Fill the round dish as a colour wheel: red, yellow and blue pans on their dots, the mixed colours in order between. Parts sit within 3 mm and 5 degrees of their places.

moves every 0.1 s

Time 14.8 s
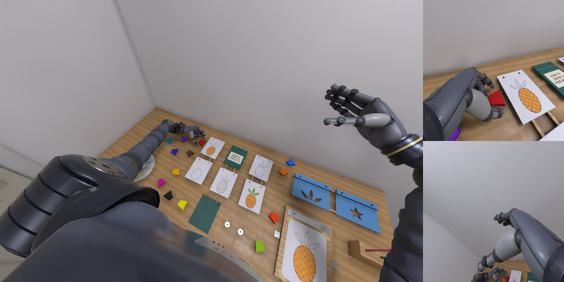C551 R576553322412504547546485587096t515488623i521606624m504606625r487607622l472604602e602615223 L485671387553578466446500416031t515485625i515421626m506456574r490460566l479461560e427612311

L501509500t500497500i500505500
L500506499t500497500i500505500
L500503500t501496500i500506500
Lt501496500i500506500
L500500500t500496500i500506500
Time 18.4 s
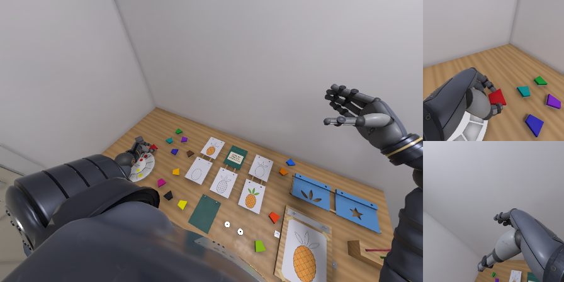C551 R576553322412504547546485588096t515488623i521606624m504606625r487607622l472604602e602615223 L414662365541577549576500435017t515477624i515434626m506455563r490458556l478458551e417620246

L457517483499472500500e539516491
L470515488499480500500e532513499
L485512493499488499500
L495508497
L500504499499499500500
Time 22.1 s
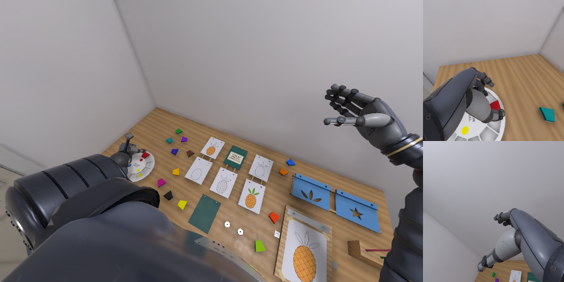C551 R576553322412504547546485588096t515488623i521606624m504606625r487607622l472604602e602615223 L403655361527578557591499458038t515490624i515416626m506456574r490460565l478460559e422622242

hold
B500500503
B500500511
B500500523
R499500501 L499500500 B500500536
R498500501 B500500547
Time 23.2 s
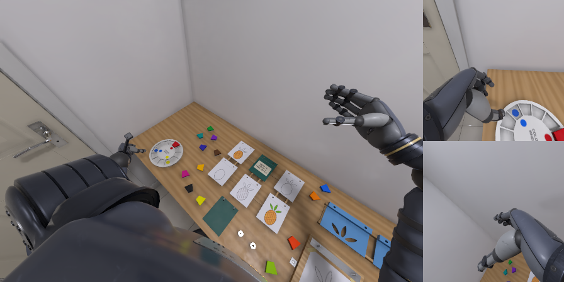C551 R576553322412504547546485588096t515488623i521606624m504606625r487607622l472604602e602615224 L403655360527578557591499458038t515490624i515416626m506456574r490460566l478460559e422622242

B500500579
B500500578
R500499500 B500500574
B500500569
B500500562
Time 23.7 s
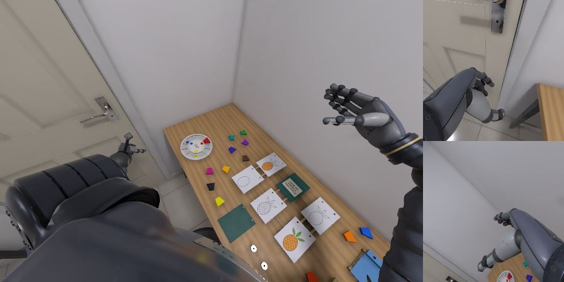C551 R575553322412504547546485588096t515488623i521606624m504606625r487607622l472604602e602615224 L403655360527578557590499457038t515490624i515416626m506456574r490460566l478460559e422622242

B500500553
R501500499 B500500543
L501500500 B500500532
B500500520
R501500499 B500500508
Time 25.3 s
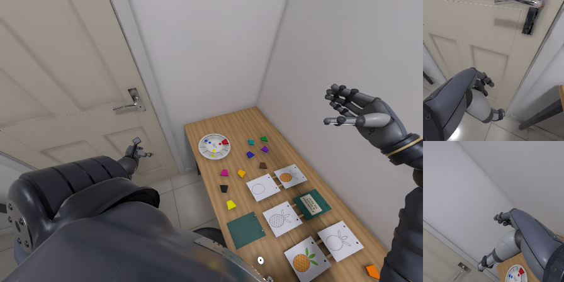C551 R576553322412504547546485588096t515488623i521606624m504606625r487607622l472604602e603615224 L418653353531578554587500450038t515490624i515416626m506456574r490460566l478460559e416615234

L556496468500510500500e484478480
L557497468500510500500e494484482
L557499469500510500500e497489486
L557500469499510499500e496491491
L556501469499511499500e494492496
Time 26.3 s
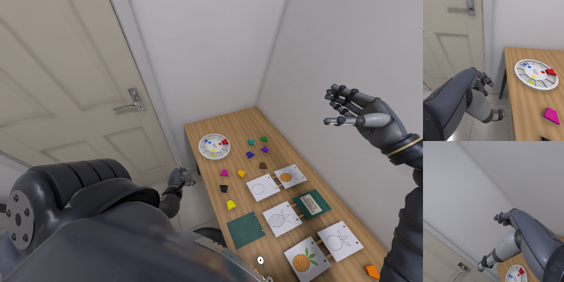C551 R576553322412504547546485587096t515488623i521606624m504606625r487607622l472604602e602615224 L479655319548578540564500423038t515490624i515416626m506456574r490460566l478460559e414609225

L556512469499510499500e509516515
L557513469500510499500e514518514
L557515469500510500500e517520518
L556517469499510500500e519521524
L550519472499509500500e518521527
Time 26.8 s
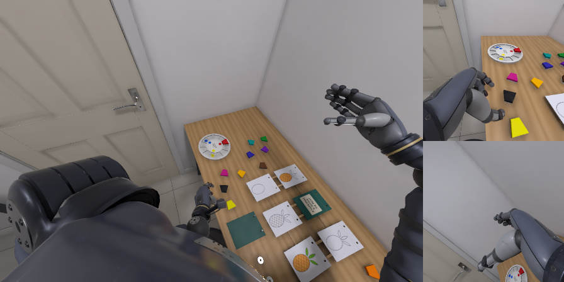C551 R576553322412504547546485587096t515488623i521606624m504606625r487607622l472604602e602615224 L510662302554578531549500413038t515490624i515416626m506456574r490460566l478460559e422619234

L541518477500508500500e517519529
L527514485500506500500e511513524
L514509492e506507515
Le502503507
L501501499
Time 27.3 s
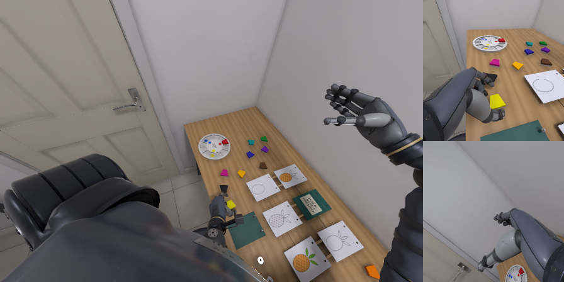C551 R576553322412504547546485587096t515488623i521606624m504606625r487607622l472604602e602615224 L523668294556578526542500409038t515490624i515416626m506456574r490460566l478460559e428625244

hold
hold
L500506500t500496500i500503500
L500511500i500504500
L500511500t500496500i500504500
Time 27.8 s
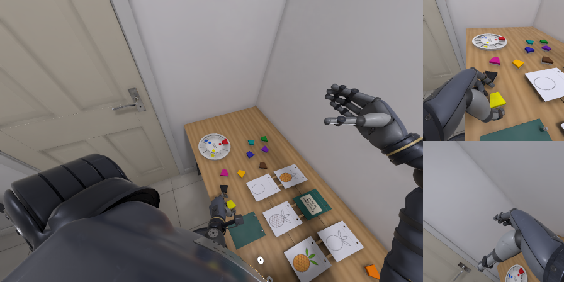C551 R576553322412504547546485587096t515488623i521606624m504606625r487607622l472604602e602615224 L523671294556578526542500409034t515487624i515419626m506456574r490460566l478460559e428625244

L500509500t500496500i500505500
L500506500499500500500i500505500
L500503500t500496500i500505500
Lt501496500i500506500
Lt501496500i500506500
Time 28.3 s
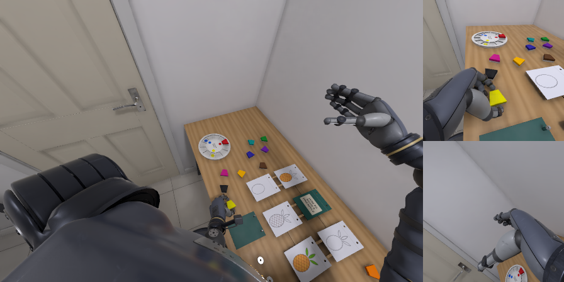C551 R576553322412504547546485587096t515488623i521606624m504606625r487607622l472604602e602615224 L523674294556579526542499409025t515481624i515427626m506456574r490460566l478460559e428625244

Lt500496500i500506500
Lt500496500i500506500
Lt500496500i500506500
Lt500499499i500503499
Lt500494499i500507498m500500499r500499499l501500499
Lt501488497i502512496m500500497r500500497l501500497
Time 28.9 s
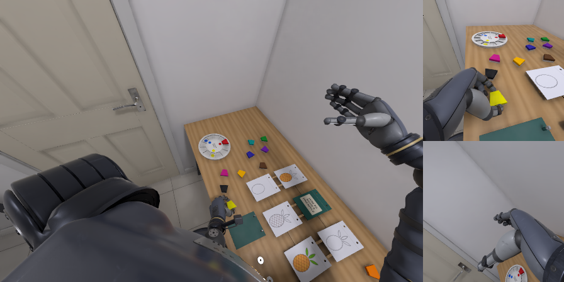C551 R576553322412504547546485587096t515488623i521606624m504606625r487607622l472604602e602615224 L523673294556579526542499409020t515479624i515432625m506456574r490460565l478460559e428625244

L500498500t501484497i502514496
L500495500m500500497r500500497
L500490500m500500497r500500497l500500498
L500486500m500500497l500500498
L500485500m500500497r500500497l500499498
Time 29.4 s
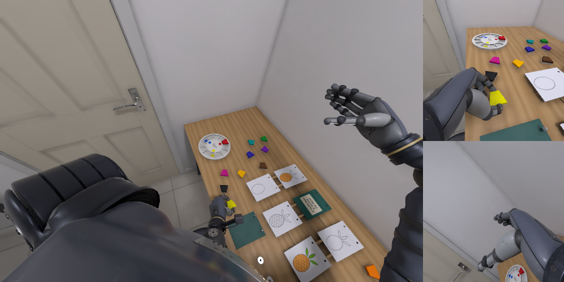C551 R576553322412504547546485587096t515488623i521606624m504606625r487607622l472604602e602615224 L523670294556579525542499409018t515478624i515433625m506456569r491460561l479460555e428625244

L500487500
L500492500m500500497r500499497l500499498
hold
Lm500500497l500499498
Lm500500497r499499499l500499498
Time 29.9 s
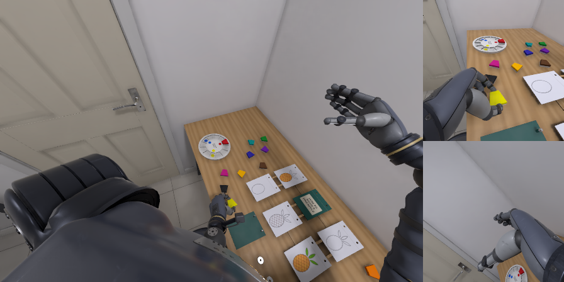C551 R576553322412504547546485588096t515488623i521606624m504606625r487607622l472604602e602615224 L523666294556579525542499409018t515478624i515433625m507456565r491459557l478459553e428625243

L499499500
L498498503500501500500
L497496510500502500500m500499499r500499499e494500512
L493493525500506500500e487500525
L488490541500509500500e479498538
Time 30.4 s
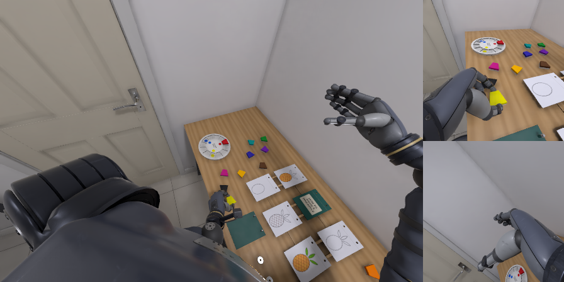C551 R576553322412504547546485587096t515488623i521606624m504606625r487607622l472604602e602615224 L522665299557579523538500408019t515478624i515433625m506455562r490458556l478458551e425625248

L484489553500512500500e472494551
L483490560500514501500e469487561
L482493562500515501500e469480565
L482496563500515501500e471473565
L482501563500515501500e476468561
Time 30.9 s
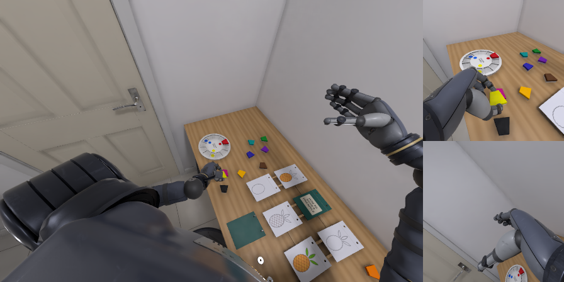C551 R576553322412504547546485587096t515488623i521606624m504606625r487607622l472604602e603615224 L513661330560579508514500401019t515478624i515433625m506455562r490458556l478458551e409616279

L482504562500514500500e482465556
L482509561500514500500
L483512557500513501500
L486511546500510501500
L490510531500507500500
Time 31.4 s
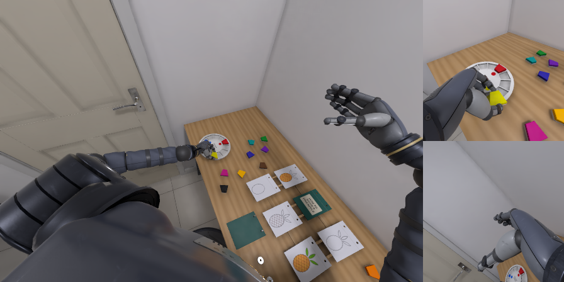C551 R576553322412504547546485587096t515488623i521606624m504606625r487607622l472604602e603615223 L504665360560580494489500401019t515478624i515433625m506455562r490458556l478458551e404600304

L495507515
L498504505500501500500
hold
hold
hold
hold
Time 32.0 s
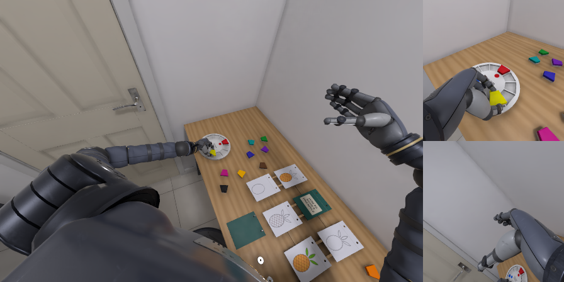C551 R576553322412504547546485587096t515488623i521606624m504606625r487607622l472604602e602615223 L503667364560580492486500401019t515478624i515433625m506455562r490458556l478458551e405598308

L500502500500500501500
L500505500
L500507501
L500507500
L500507500
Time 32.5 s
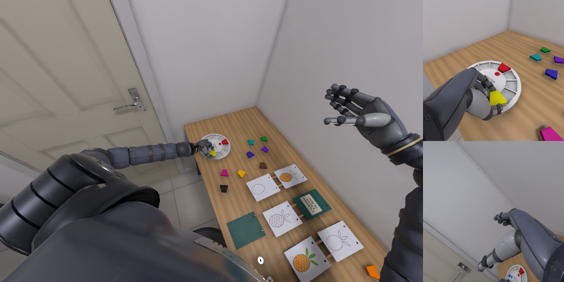C551 R576553322412504547546485588096t515488623i521606624m504606625r487607622l472604602e602615223 L503670364559580492486500401019t515478624i515433625m506455562r490458556l478458551e406600307

L500507499
L500505500
L500503500
Lt502485497r500499499
hold
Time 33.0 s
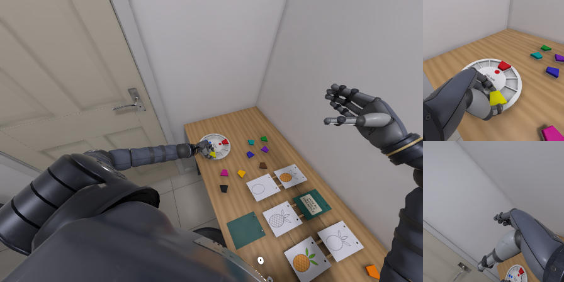C551 R576553322412504547546485587096t515488623i521606624m504606625r487607622l472604602e602615224 L503672364559580492486500401019t515478624i515433625m506455562r490458556l478458551e407601307

hold
L500500500t502489498i501510498
Lt500496499i500503499
Lt500501500i500499500
L500499500t499502500i500498500
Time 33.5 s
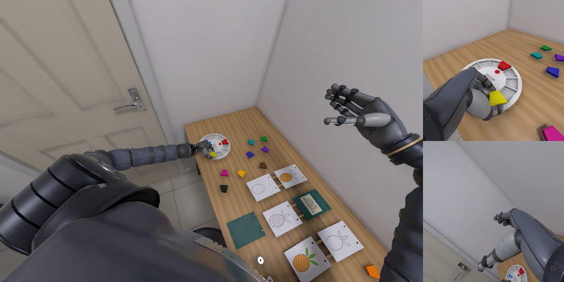C551 R576553322412504547546485587096t515488623i521606624m504606625r487607622l472604602e603615224 L503672364559580492486500401021t515479624i515431625m506455562r490457556l478458551e407601307

L500492500t500503500i501497500
L500484500t500504500i500496500
L500476500t500511500i500487500m500501505r500502504l500502504
L500471500499501500500t500509500m500502507r500501503l500501503
L500472500t500506500i500491500m500501509r500502507l501502506e491479510
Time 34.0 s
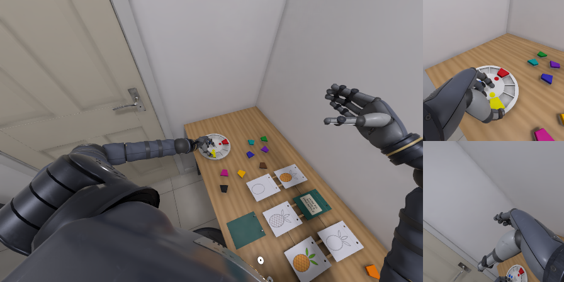C551 R576553322412504547546485587096t515488623i521606624m504606625r487607622l472604602e603615224 L502661364559580491485500401036t515489624i515419625m507457568r490459559l478459554e404596309

L500477500m500500506r500501504l500500503e493483508
L500485500500500500500m500500505l500500503e495490504
L500491500r500500502l500500502
L500495500
L500498500r500500502
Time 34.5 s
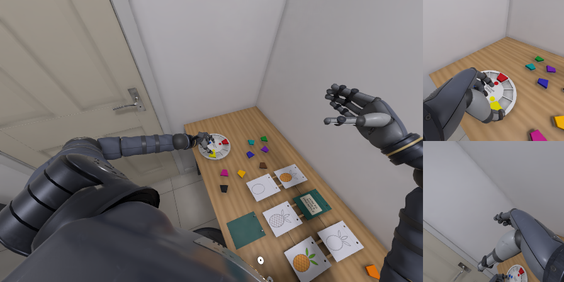C551 R576553322412504547546485588096t515488623i521606624m504606625r487607622l472604602e602615224 L503655364559580491485500401038t515490624i515417625m506457574r490460564l478460558e402591311

Lr500500502l501500501
hold
Ll500501501
Lr500500501l500501501
hold
B500500495
B500500487
B500500476
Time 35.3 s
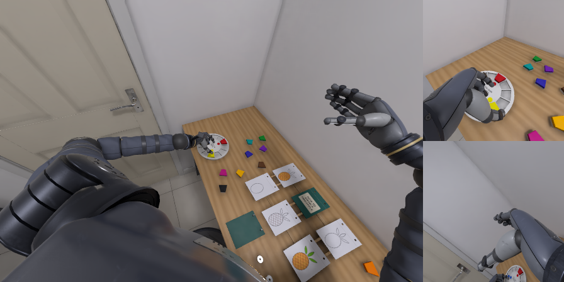C551 R576553322412504547546485588096t515488623i521606624m504606625r487607622l472604602e603615224 L503655364559580491485499401038t515490624i515417625m506457574r490460566l479461560e401591310

R502500499 B500500466
L502499499 B500500457
B500500449
B500500441
R500500499 B500500435
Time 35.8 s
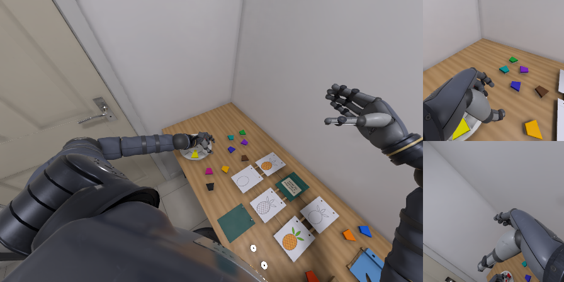C551 R576553322412504547546485588096t515488623i521606624m504606625r487607622l472604602e603615226 L503655364559580491485500401038t515490624i515417625m506457574r490460566l479461560e400591309

L501500500 B500500430
R501500499 B500500425
B500500421
B500500419
B500500418
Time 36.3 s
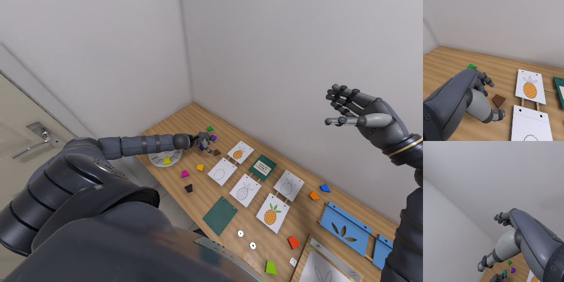C551 R576553322412504547546485588096t515488623i521606624m504606625r487607622l472604602e602615226 L503655364559580491485499401038t515490624i515417625m506457574r490460566l479461560e399591308

B500500418
B500500420
B500500423
B500500427
B500500431
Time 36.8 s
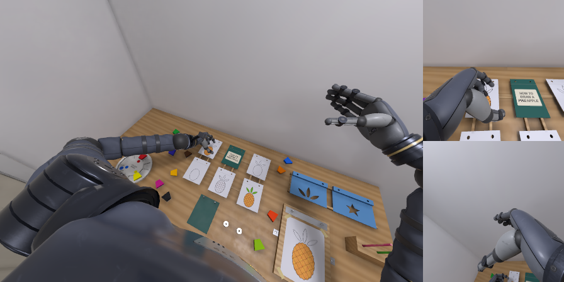C551 R576553322412504547546485587096t515488623i521606624m504606625r487607622l472604602e602615226 L503655364559580491485499401038t515490624i515417625m506457574r490460566l479461560e400591309

B500500437
B500500444
B500500453
L499500500 B500500462
B500500471
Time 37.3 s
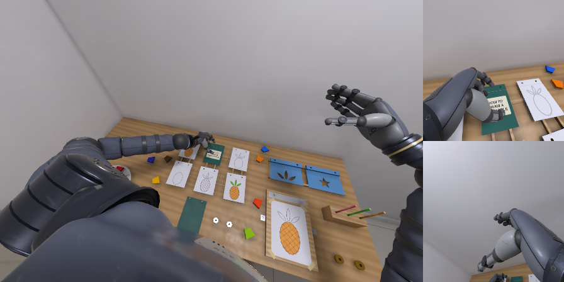C551 R576553322412504547546485587096t515488623i521606624m504606625r487607622l472604602e602615224 L503655364559580491485499401038t515490624i515417625m506457574r490460566l479461560e401591310

R498499501 L498500500 B500500480
B500500489
hold
R499500500 L499500500
hold
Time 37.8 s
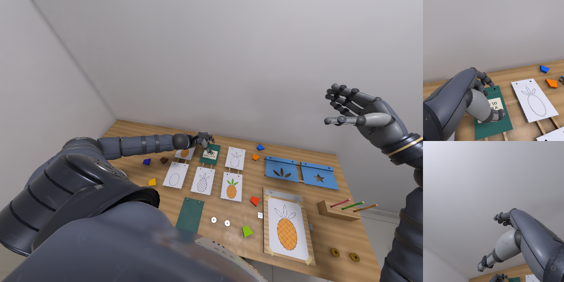C551 R576552322412504547546485588096t515488623i521606624m504606625r487607622l472604602e603614223 L503655364559580491485499401038t515490624i515417625m506457574r490460566l479461560e402591311

hold
hold
L504499501500501502500
L510499502501503505500
L525498505503507512500
L541497507505512519500
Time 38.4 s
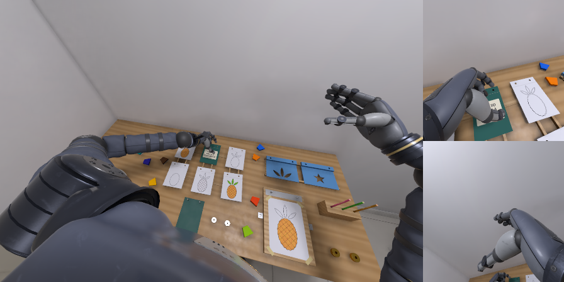C551 R576552322412504547546485587096t515488623i521606624m504606625r487607622l472604602e603615224 L507655365551585490480500402038t515490624i515417625m506457574r490460566l479461560e407592315

L555496509507516524500
L562498509509518528500
L565500508512519529500
L565502508515520528500e586502523
L564506507517520527500e587497514
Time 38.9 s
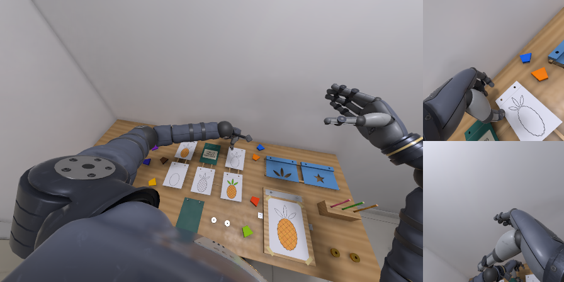C551 R576553322412504547546485587096t515488623i521606624m504606625r487607622l472604602e602614223 L537656370502600498449499414038t515490624i515417625m506457574r490460566l479461560e445597331

L563510507519519525500e587495503
L563517505521519523500e586496491
L561521505522519521500
L551521504520516517500
L541520503517513512500
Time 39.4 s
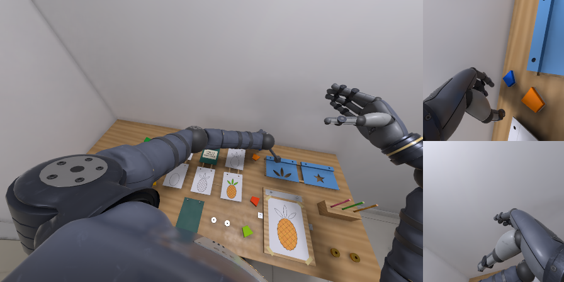C551 R576552322412504547546485587096t515488623i521606624m504606625r487607622l472604602e602614224 L568663375467586538423499436038t515490624i515417625m506457574r490460566l479461560e490594325

L529517502513510508500
L517513500508507505500
L507509500504504502500
L502505500
hold
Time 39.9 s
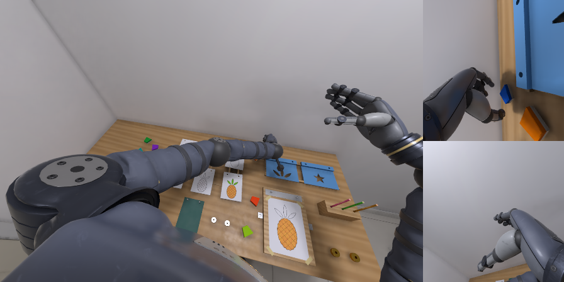C551 R576552322412504547546485587096t515488623i521606624m504606625r487607622l472604602e602614224 L577668377464576554417500444038t515490624i515417625m506457574r490460566l479461560e505594314

hold
hold
hold
L500507499t500496500i500504500
L499513498t500495500i500505500
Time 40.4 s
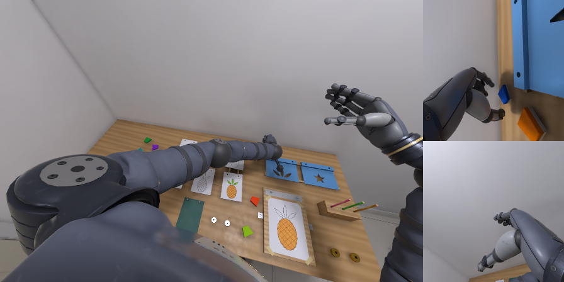C551 R576552322412504547546485587096t515488623i521606624m504606625r487607622l472604602e603614224 L577670377464577553417500444035t515488624i515419625m506457574r490460566l479461560e506594313

L500512498i500505500
L500509499t500496500i500505500
L500505499t500496500i500505500
L500503499i500505500
Lt500496500i500505500
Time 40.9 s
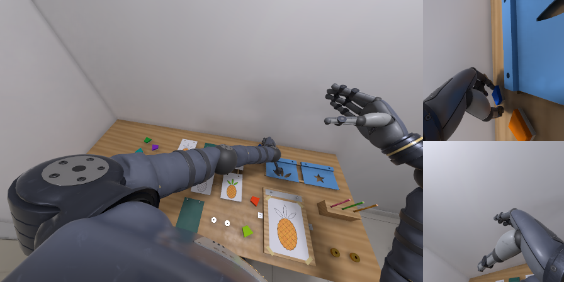C551 R576552322412504547546485587096t515488623i521606624m504606625r487607622l472604602e603614224 L577673376464577553417500444026t515482624i515427625m507457574r490460566l479461560e510595308

Lt500496500i500505500
Lt500496500i500505500
Lt500496500i500505500
Lt500496500i500505500
Lt500498499i500503499
Lt501492499i501508498m500500498r500500498l500499498
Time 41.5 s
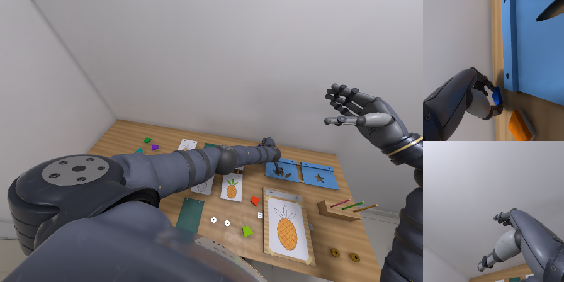C551 R576552322412504547546485587096t515488623i521606624m504606625r487607622l472604602e603614224 L577673376465577553417500444019t515479625i515432626m507457574r490460566l479461560e511595308

Lt501487497i502513496m500500497r500500497l501500497
L500498501t501485497i502514496m500500497l501500497
L500495500t501485496i502514496m500500497r500500497l501499497
L500490500t501485497m500500497r500500497l501500497
L499486500m500500497l500500498
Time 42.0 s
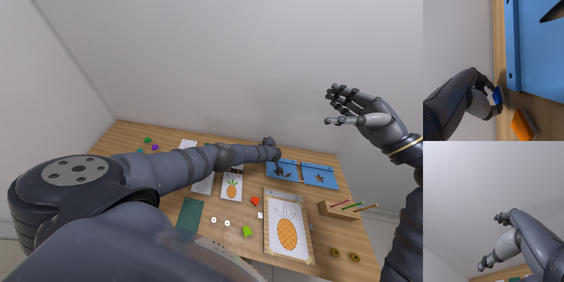C551 R576552322412504547546485587096t515488623i521606624m504606625r487607622l472604602e602614224 L577672376465577554417500444018t515477624i516433625m507457570r490460562l479460556e508595311

L499484501m500500497r500500497l500500498
L500486500
L500492500m500500497r499499497l500499498
hold
hold
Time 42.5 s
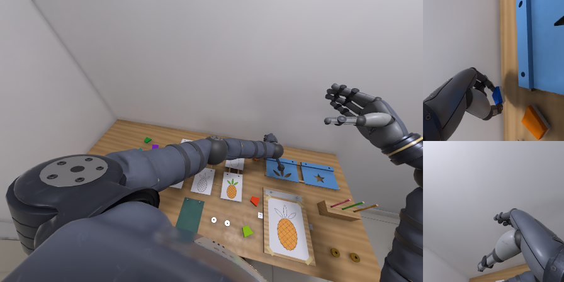C551 R576552322412504547546485587096t515488623i521606624m504606625r487607622l472604602e603614224 L577666376465577553417500444018t515477624i516433625m507457565r490459558l479460553e503594316

Lm500499498r500499498l500499498
L500499499
L497498499499499500500
L492495500498497500500m500499499r500498499
L482491499495493499500e480498518
